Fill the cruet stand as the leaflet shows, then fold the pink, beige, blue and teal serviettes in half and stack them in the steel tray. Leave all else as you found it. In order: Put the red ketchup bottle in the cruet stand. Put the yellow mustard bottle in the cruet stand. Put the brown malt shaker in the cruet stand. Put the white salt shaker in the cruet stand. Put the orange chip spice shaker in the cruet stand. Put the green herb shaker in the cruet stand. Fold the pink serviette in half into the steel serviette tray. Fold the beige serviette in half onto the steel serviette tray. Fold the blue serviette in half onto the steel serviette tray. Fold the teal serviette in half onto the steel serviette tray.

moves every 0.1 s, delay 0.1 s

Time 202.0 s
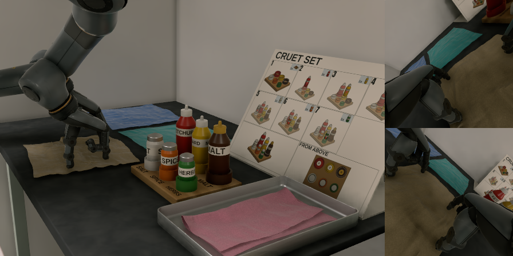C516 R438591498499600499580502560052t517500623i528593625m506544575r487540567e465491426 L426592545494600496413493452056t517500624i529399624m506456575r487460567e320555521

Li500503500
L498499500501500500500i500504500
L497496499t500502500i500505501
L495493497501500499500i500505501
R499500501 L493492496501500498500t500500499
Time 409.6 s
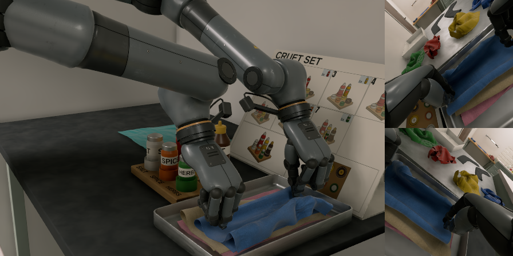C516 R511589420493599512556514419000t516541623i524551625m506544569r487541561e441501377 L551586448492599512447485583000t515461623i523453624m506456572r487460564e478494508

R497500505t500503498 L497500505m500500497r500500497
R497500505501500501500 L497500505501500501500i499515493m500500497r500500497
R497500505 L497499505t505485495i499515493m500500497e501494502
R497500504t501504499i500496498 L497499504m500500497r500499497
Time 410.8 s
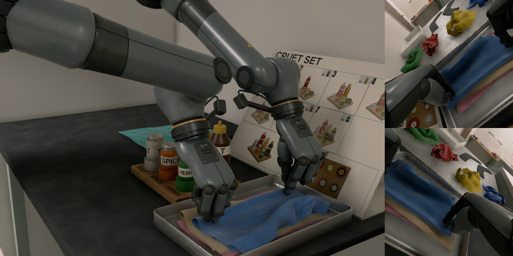C516 R508589424491599514556517419000t514544623i524549624m506545564r486543557e441502378 L548587452491599514447483583000t514457623i524452624m506455563r486457556e478491511

Rr500500499
Ri499484493
hold
hold
Rt505516495
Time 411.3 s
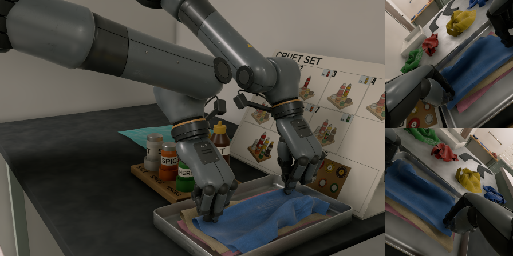C516 R508589424491599514556517419000t513543623i523547624m506545563r486543556e441502378 L548587452491599514447483583000t514457623i524452624m506455563r486457556e478491511

Ri499485493
hold
Rt506517494i499484493
Rt506517494
Rt506517494
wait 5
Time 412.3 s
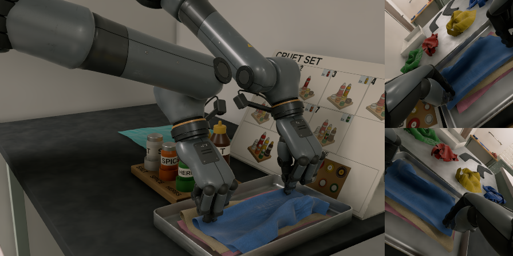C516 R508589424491599514556517419000t512545623i523546623m506545563r486543556e441502378 L548587452491599514447483583000t514457623i524452624m506455563r486457556e478491511

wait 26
R499500501 L499500501501500501500
L499500502
R498500502501500501500 L498500503
R498499502 L497500504501500500500
R498499502 L497500505501500501500
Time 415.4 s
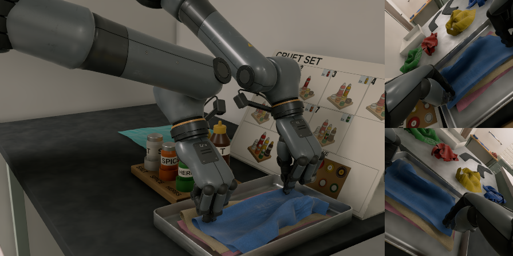C516 R508589425490598515556518419000t512545623i523546623m506545563r486543556e441502378 L548587453490598515447482583000t514457623i524452624m506455563r486457556e478491512

R499500503 L497500505501500501500
R499500502 L497500505501500501500
R499500502 L497500504502500501500
R498500502501500500500 L497500503
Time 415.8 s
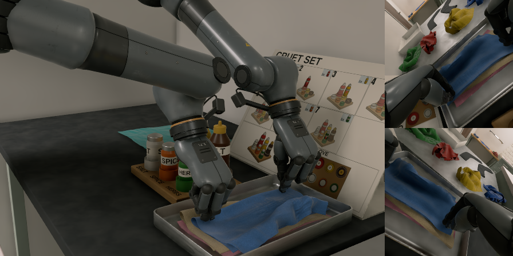C516 R507589426490598515556518419000t512545623i523546623m506545563r486543556e442502378 L546587455489598517447480583000t514457623i524452624m506455563r486457556e478490513

R498500502 L497500503
L498500503
L499500502501500500500
R500500501 L499500501
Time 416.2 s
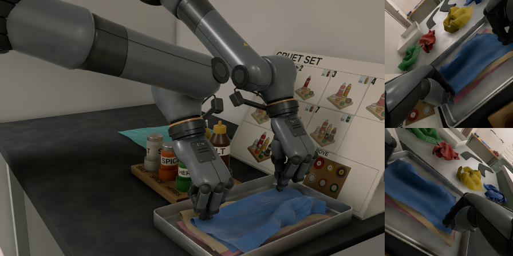C516 R507589427490598516556519419000t512545623i523546623m506545563r486543556e441502378 L545587457489598519447478582000t514457623i524452624m506455563r486457556e478489514

hold
hold
hold
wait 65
R499497500 L500497500
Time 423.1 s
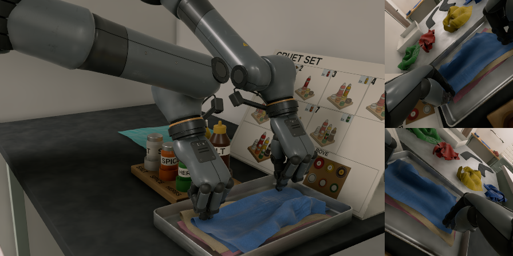C516 R507589427490598516556519419000t512545623i523546623m506545563r486543556e441502378 L545587457489597519447478582000t514457623i524452624m506455563r486457556e478489514

R499494499 L500495499
R499491499499500500500 L500492499499500500500
R498490499 L500491498
R498489498499500500500 L501490497499500500500
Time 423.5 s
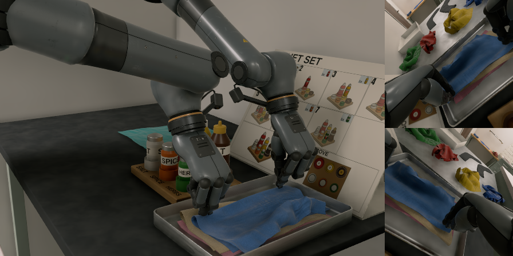C516 R506586426490598515556518419000t512545623i523546623m506545563r486543556e442500377 L545584456489598518448479582000t514457623i524452624m506455563r486457556e478488515

R499489497499500499500 L502491495499500499500
R500490496499500499500 L503493492499500499500
R500491495499500499500t505497501i501505502m500499503r500499503 L504495490498500499500t504497499i500502499
R500492495498500499500t504497501m500499506r500498506 L505496488t503500500i500499500m500501503r500501503
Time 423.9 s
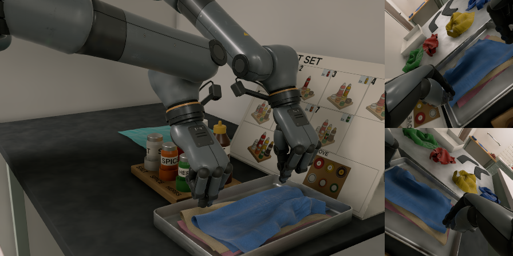C516 R506581425492599514556516419000t512545623i523547624m506545564r486543557e442497375 L547581453490598516447481583000t514458623i524451624m506455563r486457556e478487514

R500492494m500499508r500498507 L505497488499500499500m500501506r500502505
R500492494499500499500t502499500m500500507r500499506 L505498488499500499500t502497499i500503499
R500492494499500499500m500500505 L506498488498500499500
R500493494498500499500i500502501r500500503 L505498488498500499500
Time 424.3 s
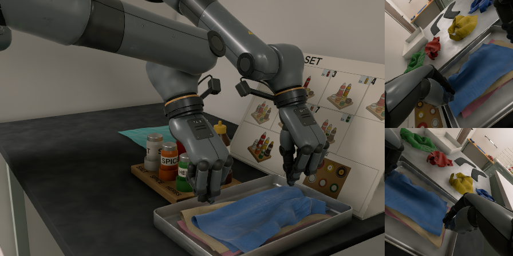C516 R506578422493599511556513418000t513542623i524550625m506544573r487541565e441495372 L549580447491599514447483583000t515459623i524449625m506456569r487459561e479489510

R500493494m500500502 L505497489t501497499
R500493494498500500500t502501499i500501500 L505498489499500499500e501501488
R500493495498500499500t502502499i500498499m500500499 L505499489498500499500i500503499
R500493495t502503499i500496499r500500499 L505503490498500499500
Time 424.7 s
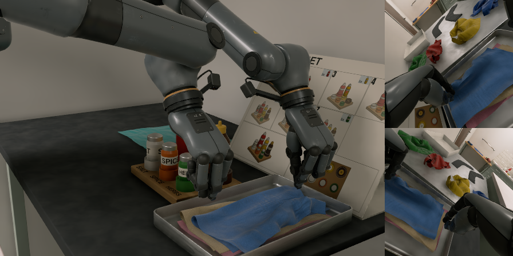C516 R506575419494599509556510418000t514542623i524551625m506544574r487541566e441493371 L551579442492599512447486584000t515459623i524450625m506456569r487459561e479490506

R500492495498500499500t502504499m500500497r500500497 L504507493499500499500
R500493495498500499500m500500497 L503509495499500499500
R500494496498500499500t502502499i500498499m500500497r500500497 L502511497
R499495498t502501500i500499500m500500499r500500499 L501512501t501498499
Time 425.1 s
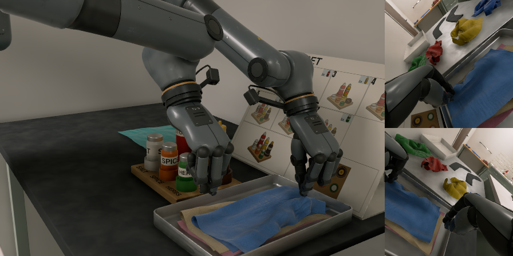C516 R506572417496600506557507418000t514542623i524550625m506544571r487541563e441491370 L553583440493599510447487584000t515459623i524449625m506456569r487459561e478494502

R499496499m500500501r500500501 L500511504500500499500i500502499
R500497500m500500502 L500508508t502495498i500507497
L500505510t503488496i499512495m500500499
R500499500t501502499i500501500m500500501r500500501 L500503510501500501500t504485495i499516493m500500497r500499498
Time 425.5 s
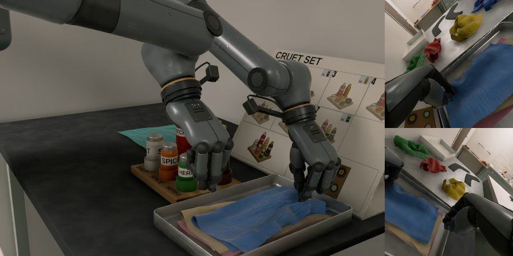C516 R506571417496600506557507418000t514541623i524550625m506544572r487541564e441490369 L553587443494599511447488584000t514458622i524451624m506456569r487459561e478496503

Rm500500501 L500502508t504485495r500500497
L499501505m500500497r500499497
L499500503t504489496i499509495m500500497r500499497
L500499502t503498499i500501499m500500497
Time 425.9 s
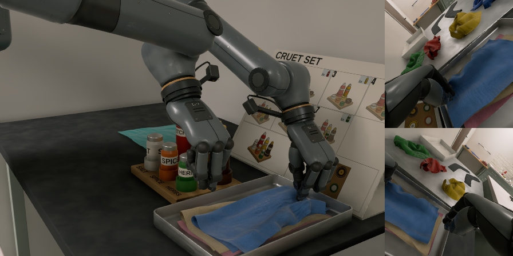C516 R506571417496600506557507418000t514540623i524549624m506544573r487541565e441490369 L553587445493599511447487584000t513457622i524452624m506456565r487458558e478497504

Lt503499499i500500499m500499499r500499500
Rt501502499 Li500501500m500500502r500500502
L500500500m500500503r500501503
Lm500501503r500501503
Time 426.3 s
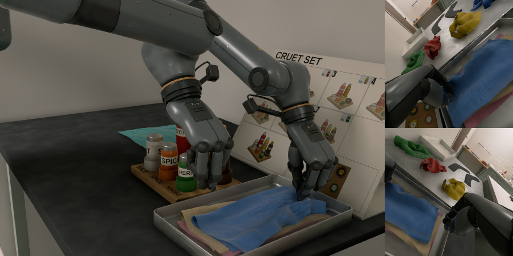C516 R506571417496600506557507418000t513540623i524548624m506544573r487541565e441490369 L553587446493599511447487584000t514458622i524449625m506456566r487458559e478497504

Lt501498499m500500503r500501502
Lm500500502
hold
Rm500500499
hold
Rr500500499
hold
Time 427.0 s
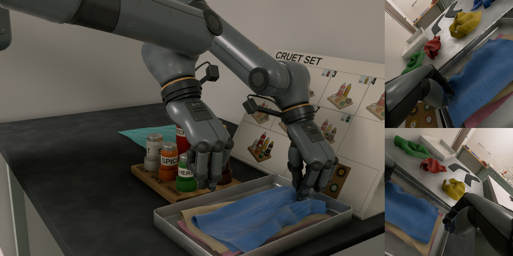C516 R506571417496600506557507418000t513540623i524548624m506544572r487541564e441490369 L553587446493599511447487584000t514459622i524450625m506456568r487459561e478497504

hold
Lt501498500
hold
Li500501499
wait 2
Li500501500
hold
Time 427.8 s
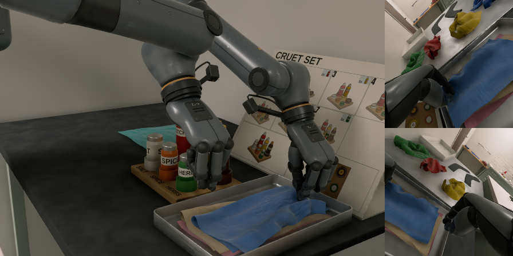C516 R506571417496600506557507418000t513540623i524548624m506544572r487541564e441490369 L553587446493599511447487584000t514458622i524449625m506456568r487459561e478497504

hold
hold
Li500502499
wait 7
Rt501502499
hold
hold
Rt501503499
Ri500502500m500500499r500500499
hold
Rm500500499
Rm500500499
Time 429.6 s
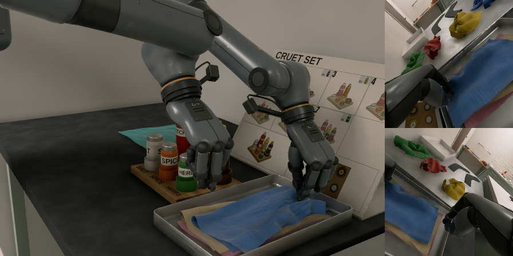C516 R506571417496600506557507418000t513540622i524548624m506544570r487541563e441490369 L553587446493599511447487584000t514458622i524450624m506456568r487459561e478497504

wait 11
L500500501
Ri500503500 L499501503
L499501505
Rt501502499 L499501505
L499500505
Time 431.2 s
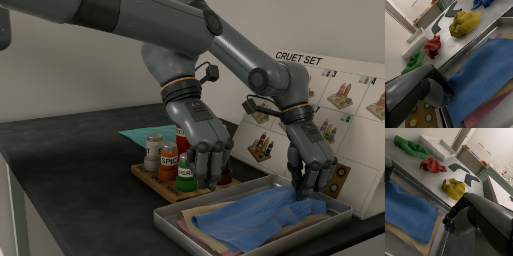C516 R506571417496600506557507418000t513540622i524548624m506544570r487541563e441490369 L553587447493599511447487584000t514458622i524450624m506456568r487459561e478496506

L499500505501500500500
Rt501503499m500500499r500500499 L499500506t502496499i500506498m500500501r500500501
L499500505501500501500t503490496i499512495m500501500r500499500
Rm500500499 L499500505t504486495i499516493m500500498r500499498
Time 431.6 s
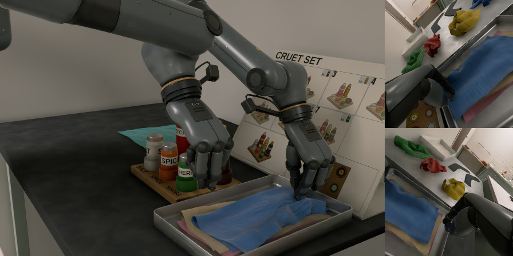C516 R506571417496600506557507418000t513540622i524548624m506544570r487541562e441490369 L552588450493599512447486583000t514458622i524450624m506456569r487459561e478496507

Rr500501499 L499500504t504486495m500500497
L500500504m500500497r500499497
Rr500500499 Lt505487496m500500497
L500499501m500499498r500500498
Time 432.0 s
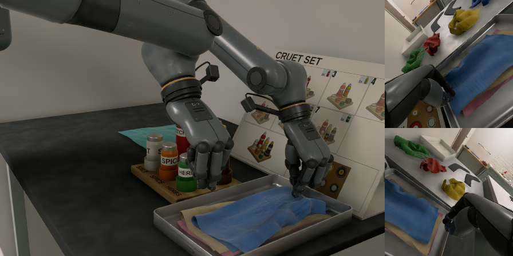C516 R506571417496600506557507418000t513540622i524548624m506544569r487541561e441490369 L552588451492599513447485583000t513456622i524453624m506456565r486457558e478496508

Lt506486495i499514493m500499498r500500499
hold
hold
R500497500r500500501 L500495500e501493500
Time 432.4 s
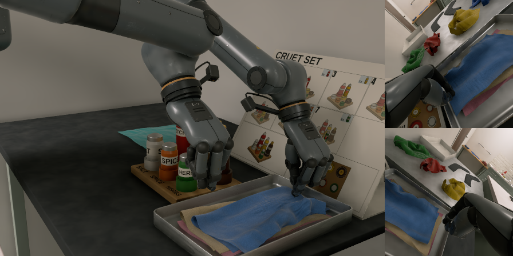C516 R506571417496600506557507418000t513540622i524548624m506544569r487541561e441490369 L552588451492599513447485583000t513456622i523453624m506455563r486457557e478496508

R500495500t501500500i500506501m500500502r500500503e499500498 L499490499
R499492499499500499500t501493501i501512502m500500505r500499505e498499496 L499483498499500499500
R498490499t501495501i501510502m500500505r500499505 L499479497498500499500
R499486499499500499500t501492501i501513501 L499472496497500499500t505492497i499509496m500500503r500501502
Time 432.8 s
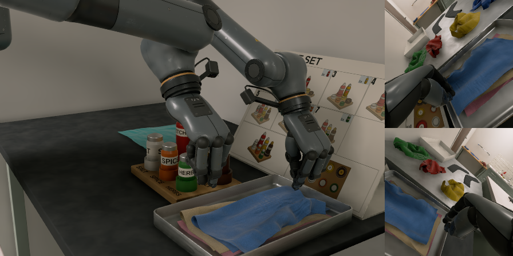C516 R506567416497600505557506418000t514535623i524553626m506544574r487540566e441489368 L552581451493599511447487583000t513456622i523453624m506455563r486457557e479490511

R499484498498499499500t502499500i501508501 L497469494497500498500t504499500i500500499m500500506r500501505
R499482497498499499500t502495500i501508499 L496467493497499498500t503510501i501486502m500502509r500503507
R498481496498499499500t501499500i500501499 L494468492496499498500t504505501i501494501m500501508r500502507
R496481497498498499500t501494500i501505499e499493497 L492470492496499498500t503509501i501491501r500501505e497477512
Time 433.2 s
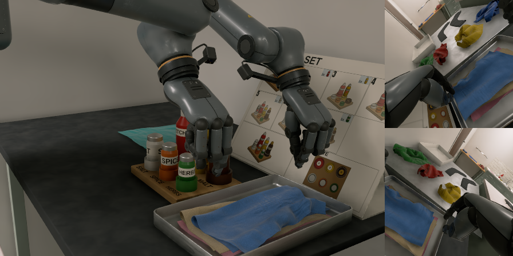C516 R506559415499600502558502419005t515531623i525562625m506544575r487540567e440484366 L550566447497600506445493583000t516463623i524444625m506457573r487460565e478481518

R494482496498498499500t500497500i500502499e497489492 L489472492496499498500t501503501i500498500m500499503e497475511
R489484495498497498500t501493501i501507500 L484474493497499498500t500508500i501493500e495477514
R486485495498495498500t500497500i500503500 L480478494497498498500t500502500i500498500e493479516
R482487494498495499500t501493500i501507500 L475481495497497498500t500506500i501494500
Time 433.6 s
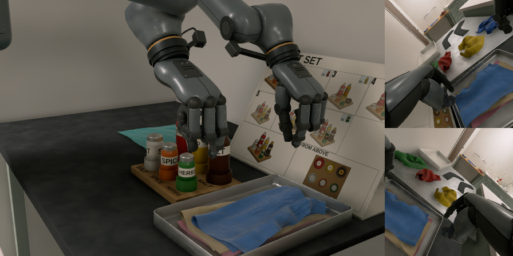C516 R502553413501600499562498422014t516526623i525567625m506544575r487540567e438480361 L545556445500600502443499582005t517469624i525439625m506456575r487460566e476471524

R479488493498495499500t501498500i500501500 L471483495497497499500t500502500i500498500
R477488493498495499500t501494500i501506500 L469485495497497499500t500507500i501493500
R476489494498495499500t500498500i500502500 L468486496497497498500t500502500i500499500
R477490494498494499500t500493500i501507500 L468486497497497498500t500506500i501494500
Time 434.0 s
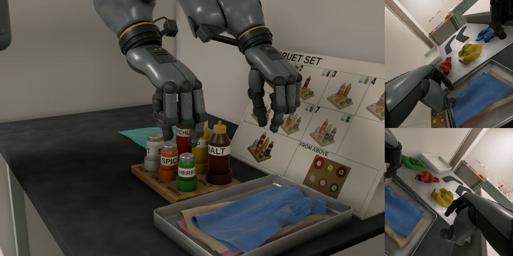C516 R491547410504600496569494428021t517520623i526572625m506544575r487540567e433475354 L530549443504600497439504579012t517473624i525434625m506456575r487460566e471466533

R478490494498494499500t500498500i500502500 L470486496498497499500t500502500i500499500
R480490494498496499500t500493500i501506500 L474487496498498499500t500507500i501493500
R483491494499497500500t500498500i500502500 L478489497498498499500t500501500i500499500e493497511
R487494496499497500500t500493500i501507500 L483492498498498499500t500506500i501494500
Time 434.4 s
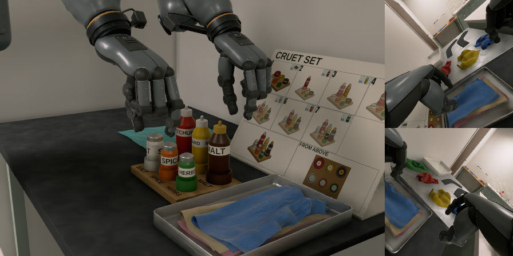C516 R483543407506600494573492432029t517515623i526578625m506544575r487540567e428471349 L519543441506600495436508576019t517478624i526429625m506456575r487460566e467466540

R491496498t500498500i500502500 L488494498t500501500i500499500
R494497498499499500500t500493500i500506500 L491497499t500507500i501493500
R496498499500499500500t500490500i501510500 L495497499500499500500t500511500i501490500
R498499499500499500500t500488500i501512500 L497499499t500516500i501485500
